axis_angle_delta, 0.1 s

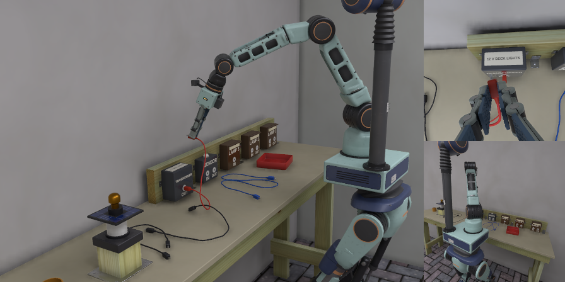R 523 377 284, 41 14 -90, 32 -95 0, 13. Base. Camera -610 1681 704, 61 -75 -26, -78 -62 -3

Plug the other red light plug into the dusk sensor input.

position: 0.1 -5.3 -1.3; rotation: -0.19 0.06 -0.98 2.5; gripper: 0.0
base: 0.0 0.0 0.0
